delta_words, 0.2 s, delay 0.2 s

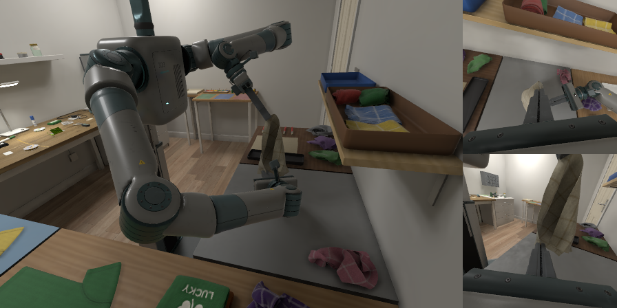R 103 455 701, -8 29 95, 100 0 9, 2. L 114 250 764, 55 79 -28, -9 -28 -96, 2. Camera 1377, -2 46 89, 100 5 0

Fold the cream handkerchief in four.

R left 29 up 26 near 55 tipnear 8 cw 8 close 2 L left 11 down 5 near 6 tipnear 4 ccw 5 tipleft 14 close 2
